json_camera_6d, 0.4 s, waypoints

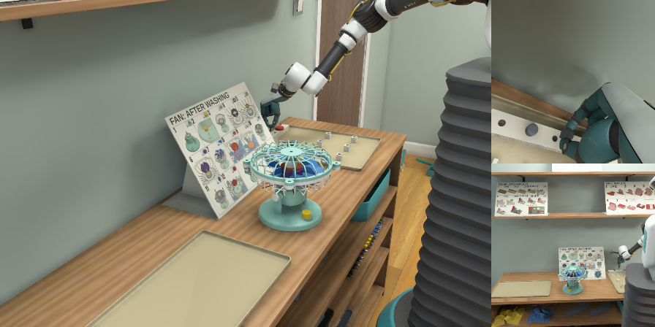R 93 -148 1686, 2 91 41, -75 -25 61, 4, tips 15 32 124, 16 59 125, 7 45 63, -10 42 56, -22 41 51. Base. Camera 627, -2 -91 -41
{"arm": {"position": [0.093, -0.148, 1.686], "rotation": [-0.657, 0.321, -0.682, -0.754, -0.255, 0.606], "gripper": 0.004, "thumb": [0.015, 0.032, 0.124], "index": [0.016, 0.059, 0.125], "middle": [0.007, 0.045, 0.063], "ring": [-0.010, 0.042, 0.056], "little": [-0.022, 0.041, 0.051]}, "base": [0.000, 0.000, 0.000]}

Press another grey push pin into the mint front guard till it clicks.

{"arm": {"position": [0.098, -0.141, 1.654], "rotation": [-0.653, 0.319, -0.687, -0.757, -0.253, 0.602], "gripper": 0.000, "thumb": [0.016, 0.042, 0.121], "index": [0.018, 0.049, 0.122], "middle": [0.007, 0.045, 0.063], "ring": [-0.010, 0.042, 0.057], "little": [-0.021, 0.041, 0.052]}, "base": [0.000, 0.000, 0.000]}
